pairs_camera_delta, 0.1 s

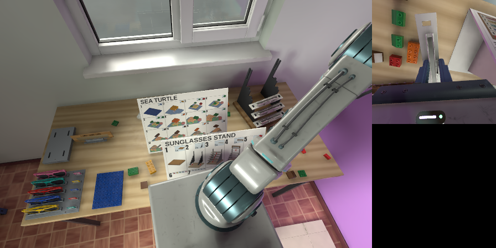R 392 108 852, -7 57 82, -88 35 -31, 20. Base. Head -14 57. Camera 871, 0 -54 -84

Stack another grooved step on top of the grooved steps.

position x=+5 y=-33 z=-1 rotation rx=+0.0 ry=-4.9 rz=-7.6 grip=-20 | base forward=+0 left=+0 turn_left=+0.0
